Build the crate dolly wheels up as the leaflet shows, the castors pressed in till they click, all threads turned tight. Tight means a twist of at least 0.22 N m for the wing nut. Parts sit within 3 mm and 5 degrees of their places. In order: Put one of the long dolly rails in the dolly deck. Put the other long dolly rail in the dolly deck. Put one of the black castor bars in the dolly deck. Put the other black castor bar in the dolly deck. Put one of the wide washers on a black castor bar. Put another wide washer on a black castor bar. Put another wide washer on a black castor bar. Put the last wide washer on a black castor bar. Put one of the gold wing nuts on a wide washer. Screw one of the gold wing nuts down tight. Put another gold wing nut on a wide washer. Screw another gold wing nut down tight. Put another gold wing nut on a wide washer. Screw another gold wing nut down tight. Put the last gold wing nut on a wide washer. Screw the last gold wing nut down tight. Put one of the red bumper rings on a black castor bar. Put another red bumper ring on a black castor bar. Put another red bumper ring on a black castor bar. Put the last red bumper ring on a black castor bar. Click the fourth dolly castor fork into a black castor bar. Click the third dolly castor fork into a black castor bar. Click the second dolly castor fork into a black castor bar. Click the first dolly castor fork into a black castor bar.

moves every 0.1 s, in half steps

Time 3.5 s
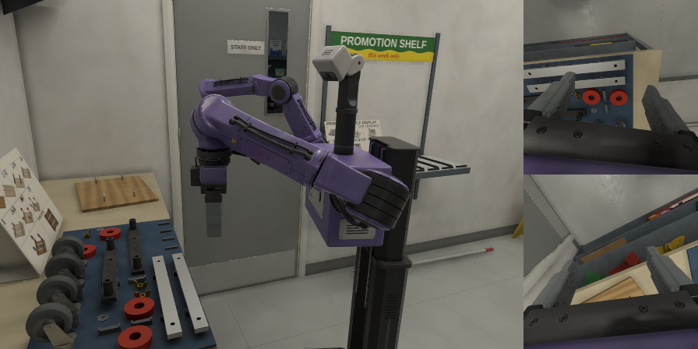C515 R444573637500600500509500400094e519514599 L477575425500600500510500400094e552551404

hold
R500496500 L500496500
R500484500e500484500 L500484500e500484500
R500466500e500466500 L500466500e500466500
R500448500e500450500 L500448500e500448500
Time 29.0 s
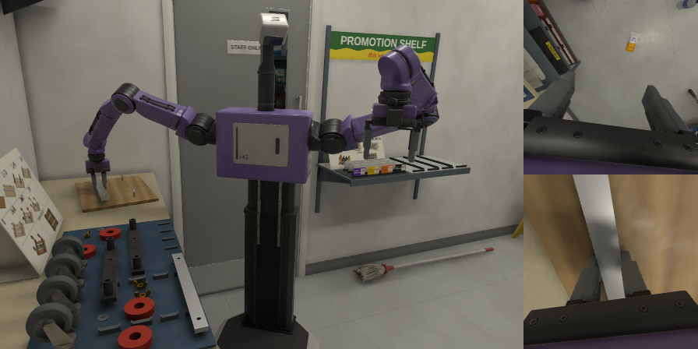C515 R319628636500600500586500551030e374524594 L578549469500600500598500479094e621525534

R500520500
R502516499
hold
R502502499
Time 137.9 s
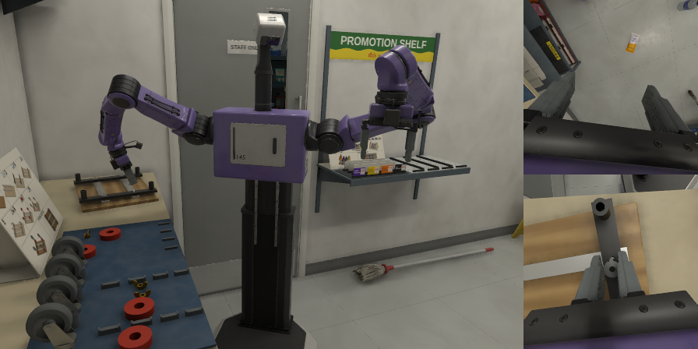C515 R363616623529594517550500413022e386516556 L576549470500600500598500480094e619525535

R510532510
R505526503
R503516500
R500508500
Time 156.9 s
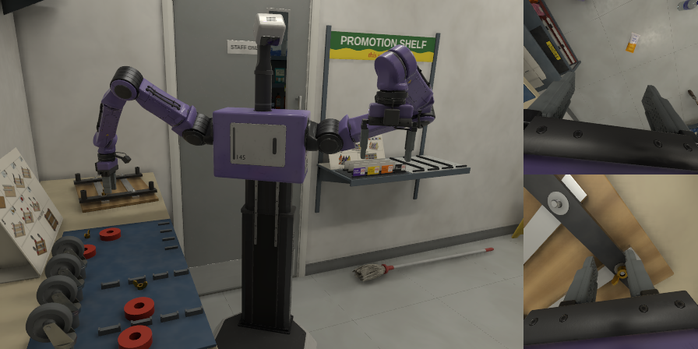C515 R341621610500600500501500400040e385510566 L576549470500600500598500480094e619525535

R454500478
hold
hold
hold
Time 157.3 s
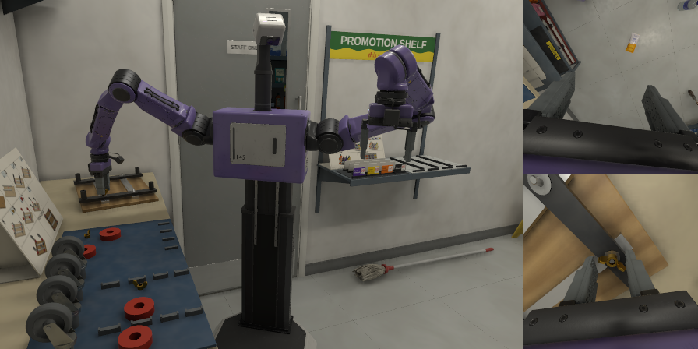C515 R336621607500600500502500400041e384512565 L576549470500600500598500480094e619525535

hold
hold
hold
R474500506
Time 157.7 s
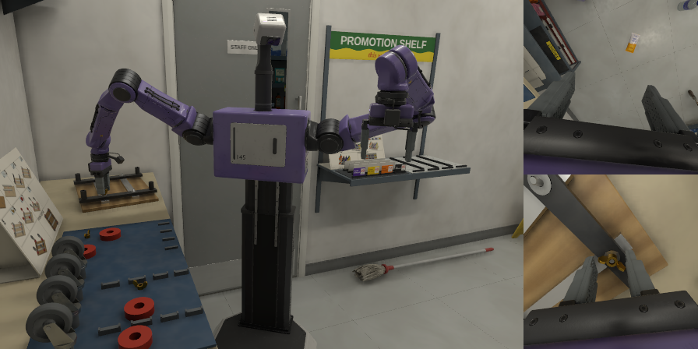C515 R336621607500600500502500400041e384512565 L576549470500600500598500480094e619525535

R453502512
R447502527
R459502541
R482500551
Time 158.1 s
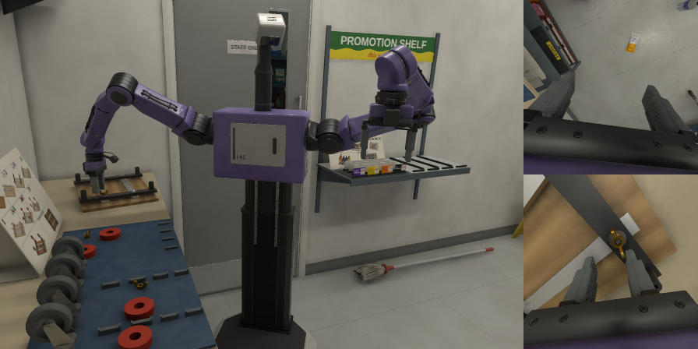C515 R330621610501600500502500400041e380515569 L576549470500600500598500480094e619525535

R506500555
R532500546
R556500534
R571500515e518478488
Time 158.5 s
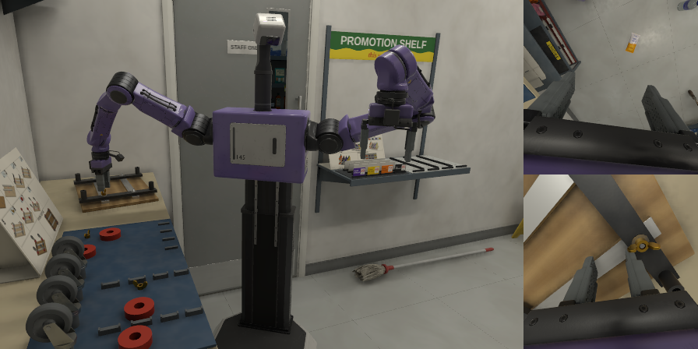C515 R332622618500600500501500400041e379514572 L576549470500600500598500480094e619525535

R576500498
R565498478
R544498462
R518500449
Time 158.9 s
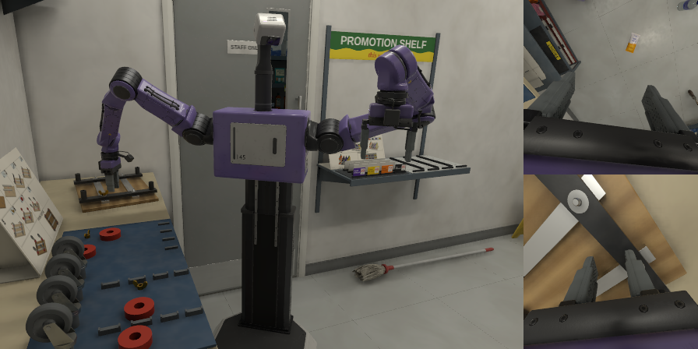C515 R343621615499600500501500400040e383510569 L576549470500600500598500480094e619525535

R494502445
R469502453
R448500465
R431500484
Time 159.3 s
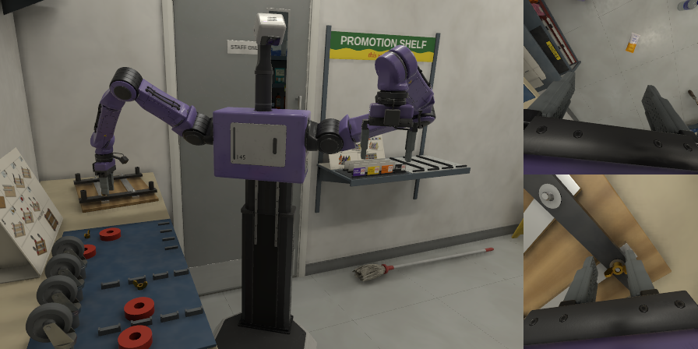C515 R339622608500600500501500400041e385510565 L576549470500600500598500480094e619525535

R424500502
R435502524
R455502539e472528525
R482500551
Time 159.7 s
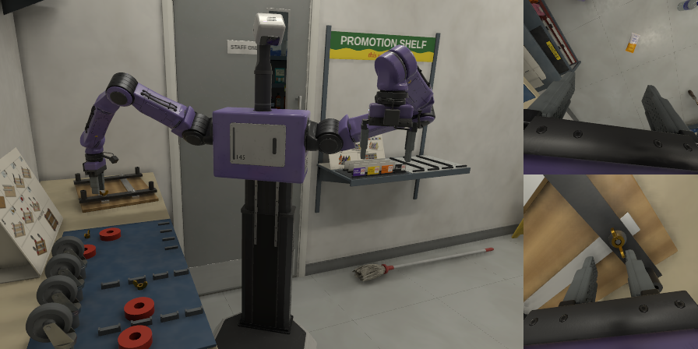C515 R329622611501600500502500400041e380515569 L576549470500600500598500480094e619525535

R506500555
R532500546
R556500534
R572500516
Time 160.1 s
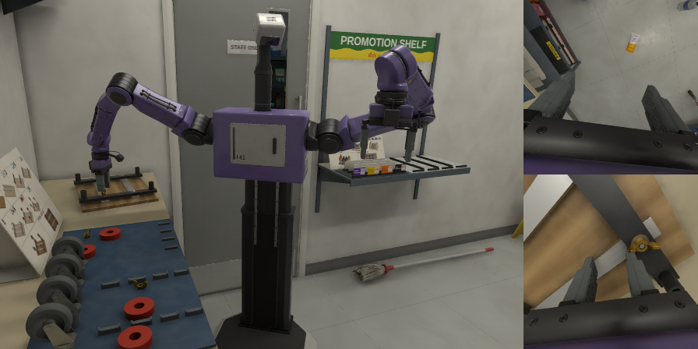C515 R333622618500600500501500400041e379515571 L576549470500600500598500480094e619525535

R576500498
R565500478
R545498461
R520500448
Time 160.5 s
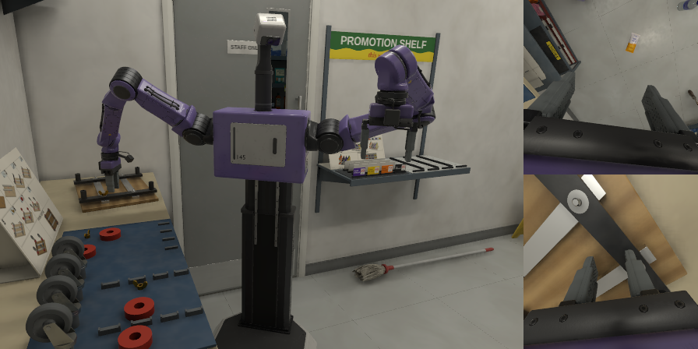C515 R343622615499600500501500400040e383510569 L576549470500600500598500480094e619525535

R496500444e516500466
R468500454
R451502465500496500500
R454506478500470500500
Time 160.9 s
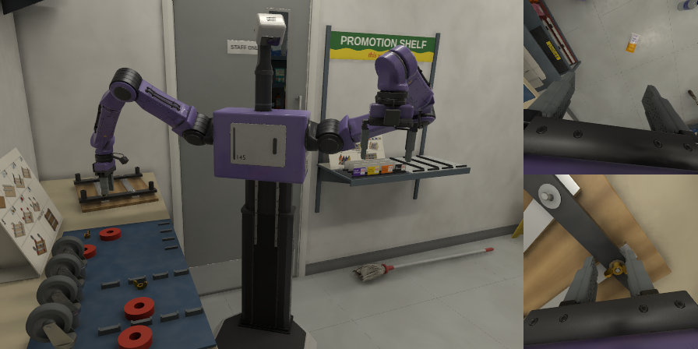C515 R339622608500600500503500400041e385511565 L576549470500600500598500480094e619525535

R469512487500440500500
R487516493500416500500
R495514497500410500460e494496521
R500508500500432500500e496498514
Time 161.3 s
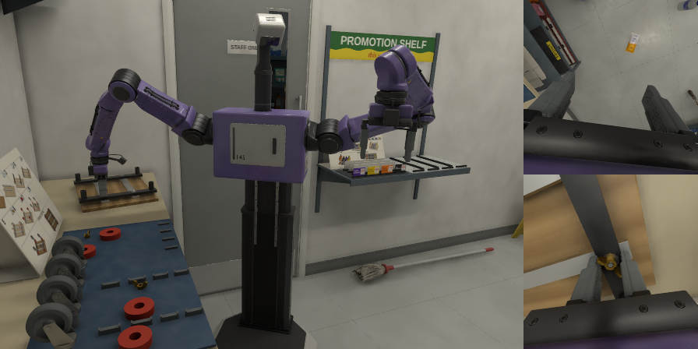C515 R336624607500600500543500410016e383511567 L576549470500600500598500480094e619525535

R500504500e497500505
R500504500500484500500e498500504
hold
hold
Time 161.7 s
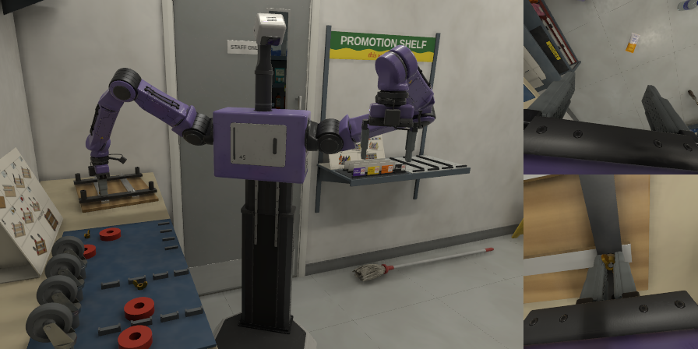C515 R336624607500600500554500416014e383511568 L576549470500600500598500480094e619525535

hold
R500504500500548500500
R500504500500596500500
R500504500500636500500e499520473
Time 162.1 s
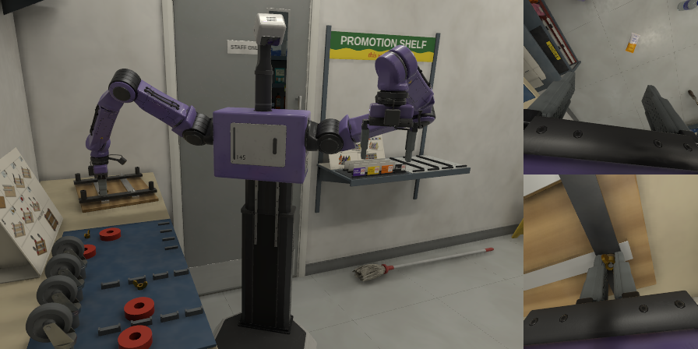C515 R336624607500600500529500404014e383512567 L576549470500600500598500480094e619525535

R500504500500652500500
R500504500500656500500
R500504500500654500500e498520476
R500504500500632500500
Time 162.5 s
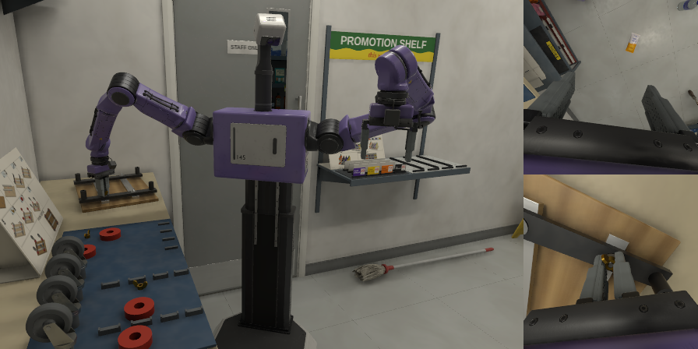C515 R336624607500600500449500414014e383515564 L576549470500600500598500480094e619525535

R500504500500606500500
R500504500500568500500
hold
hold
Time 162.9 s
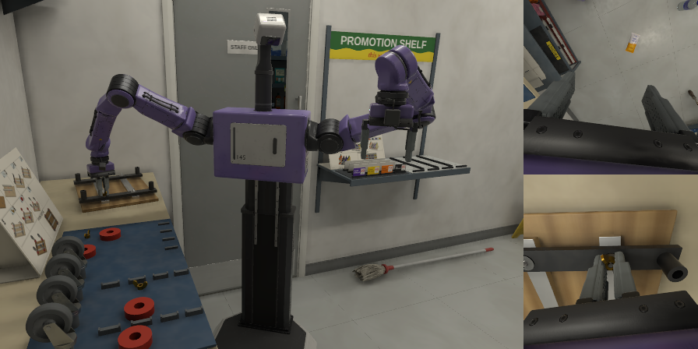C515 R336624607500600500423500437014e383516562 L576549470500600500598500480094e619525535

hold
hold
hold
R500504500500506500533
hold
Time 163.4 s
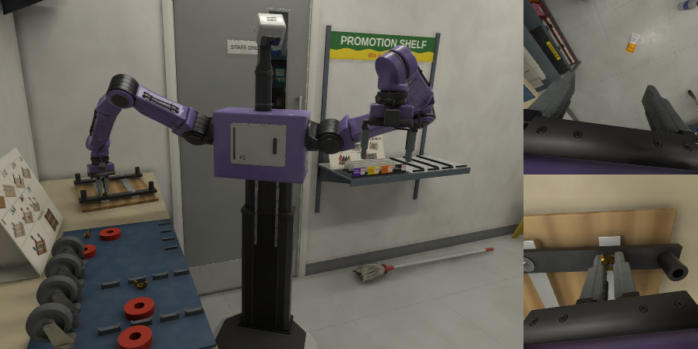C515 R336624607500600500422500438019e383516562 L576549470500600500598500480094e619525535

hold
R500500500
R502490499
R502474499
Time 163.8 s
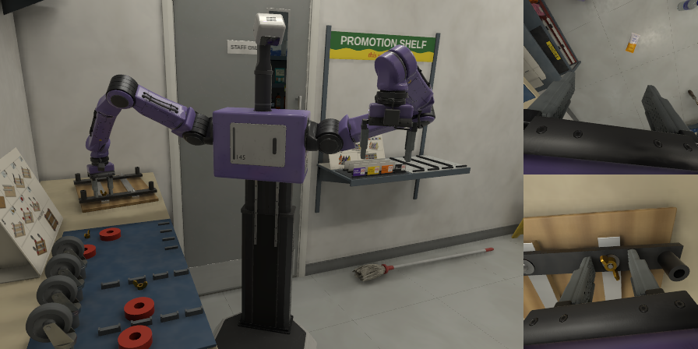C515 R336625607500600500421500439047e383516562 L576549470500600500598500480094e619525535

R502460496
R504452489500498500500
R513454469e536476468
R525458441500496500500e552474453
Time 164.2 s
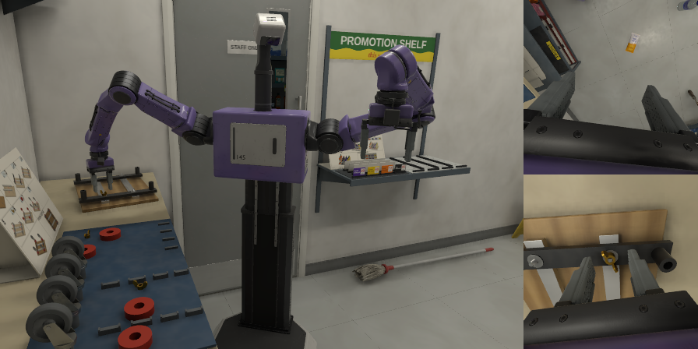C515 R337618605500600500421500439047e386513560 L576549470500600500598500480094e619525535

R538466410500494500500e569472439
R550474380500492500500e588470431
R559480360500490500478e602472428
R566484349500488500500e610476429
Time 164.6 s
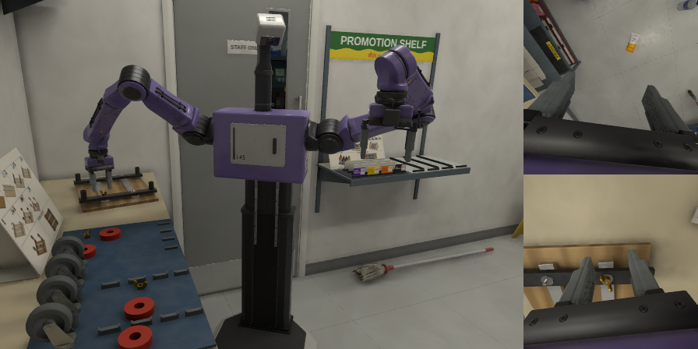C515 R343613589500600500423500436046e399508549 L576549470500600500598500480094e619525535

R571488345500486500500e613482437
R572492344499484498500e615486445
R574494343499484498500e614492454
R575496344499484498500e612498464
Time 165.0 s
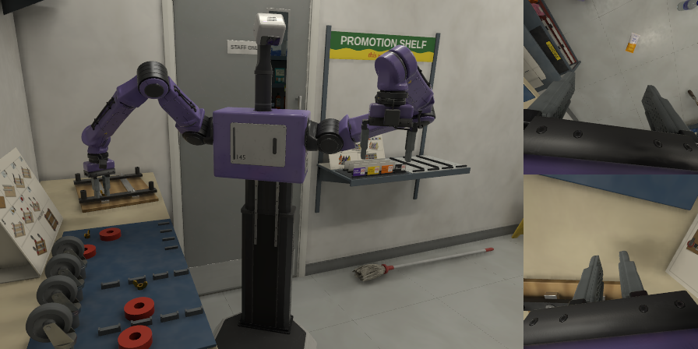C515 R353611567499600500428500431025e417506540 L576549470500600500598500480094e619525535

R578496345499484498500e610502470
R579498346499484498500e605506477
R582498347499482498500e591498491
R583500348499482498500e566482511
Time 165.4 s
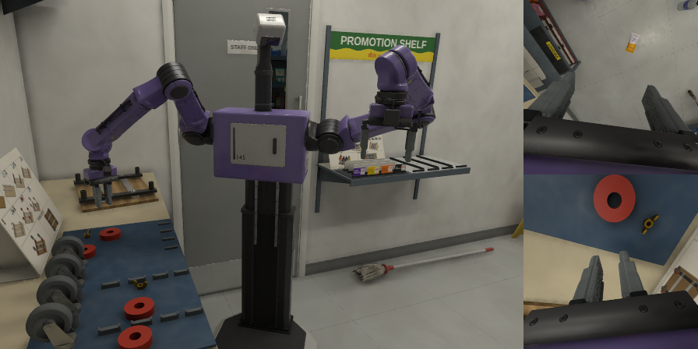C515 R367611540499600500435500424025e434506535 L576549470500600500598500480094e619525535

R586500348499482498500e539468525
R586500348499482498500e516464533
R589500349499482498500e503468529
R590500350497482500500e498482517
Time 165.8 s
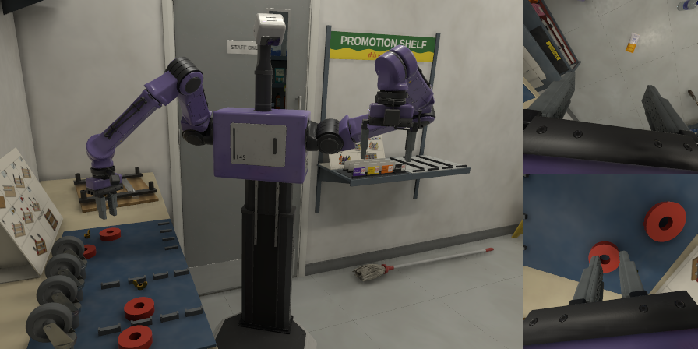C515 R380611517500600501443501418025e440502539 L576549470500600500598500480094e619525535

R594500352497482500500e501494504
R597500352497484500500e501506494
R599502356499484498500e497516484
R601504357499484498500e497526477
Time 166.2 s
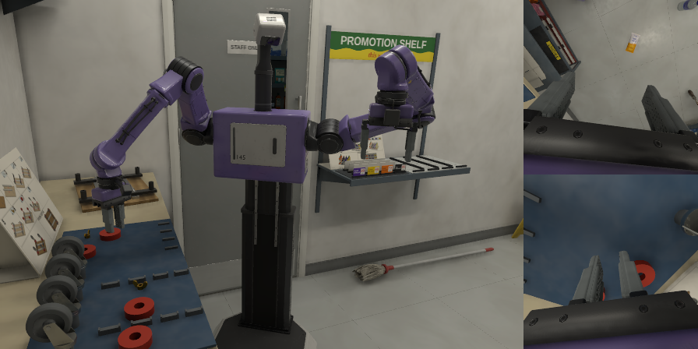C515 R395611493500600501451501413025e440502539 L576549470500600500598500480094e619525535

R600506360499486498500e499538467
R602510361497486500500e495548463
R600512366497488500500e502558458
R598516372499488498500e498566456
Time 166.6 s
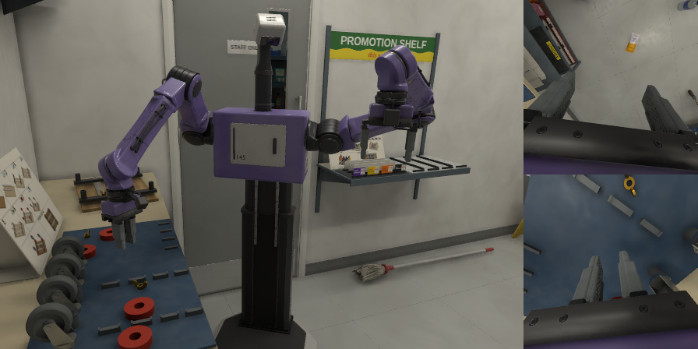C515 R411613471500600501458501409025e440509533 L576549470500600500598500480094e619525535

R584520388499490498500e496570457
R569526411e497568461
R548532438497496500500e499558470
R528534465
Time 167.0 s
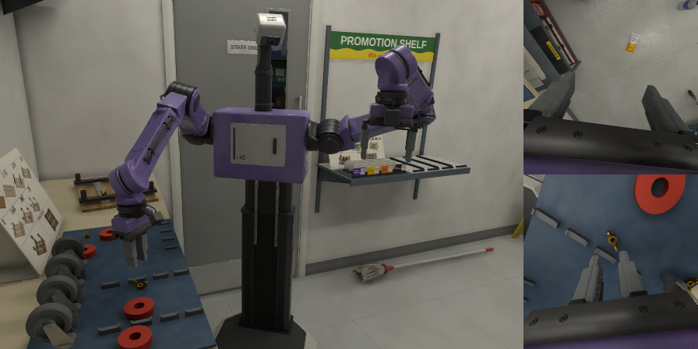C515 R423616456500600501462501408025e440520526 L576549470500600500598500480094e619525535

R513530484
R503520495
hold
hold
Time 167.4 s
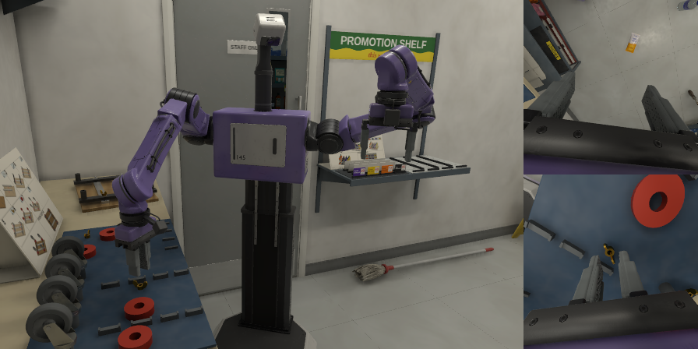C515 R425620454500600500462500407025e440523525 L576549470500600500598500480094e619525535

hold
hold
R501510502
R504522502
R505540503
